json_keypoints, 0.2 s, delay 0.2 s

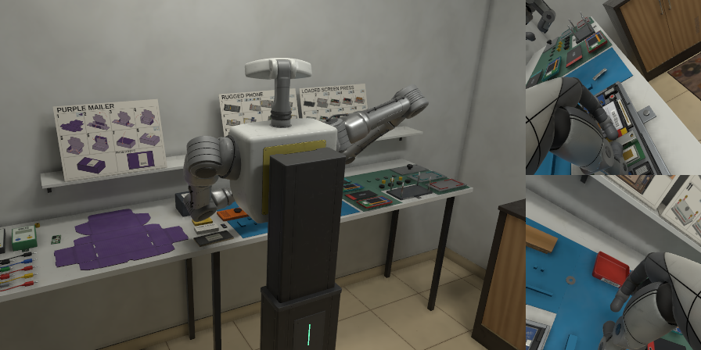R 462 -461 152, -1 0 -100, 97 -24 -1, 5, tips 17 35 122, 18 66 124, 7 47 80, -11 43 72. L 422 -276 24, -11 -7 -99, -3 100 -6, 0, tips 18 -40 122, 19 -61 124, 7 -48 70, -11 -46 62. Base. Camera -1135 665 896, 83 -43 -35, -45 -89 2
{"right": {"points": [462.3, -461.6, 272.3, 449.5, -458.1, 152.4, 474.0, -464.1, 152.3], "thumb": [17.2, 35.4, 122.3], "index": [18.4, 66.5, 123.6], "middle": [7.1, 47.2, 80.2], "ring": [-10.5, 43.3, 71.5]}, "left": {"points": [435.2, -268.3, 142.6, 421.6, -266.3, 22.9, 422.1, -286.3, 24.2], "thumb": [17.9, -39.5, 121.9], "index": [19.3, -61.1, 123.6], "middle": [7.1, -48.0, 69.7], "ring": [-10.7, -45.6, 62.1]}, "base": [0.0, 0.0, 0.000]}

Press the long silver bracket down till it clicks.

{"right": {"points": [462.4, -461.4, 272.4, 449.6, -458.0, 152.5, 474.0, -463.9, 152.4], "thumb": [16.8, 35.3, 122.3], "index": [18.3, 66.2, 123.5], "middle": [7.0, 47.4, 80.3], "ring": [-10.5, 43.3, 71.0]}, "left": {"points": [435.2, -268.3, 142.6, 421.5, -262.5, 22.8, 422.2, -290.1, 24.5], "thumb": [16.8, -33.2, 122.0], "index": [18.3, -67.5, 123.6], "middle": [7.1, -47.5, 76.4], "ring": [-10.7, -44.0, 67.8]}, "base": [0.0, 0.2, 0.000]}
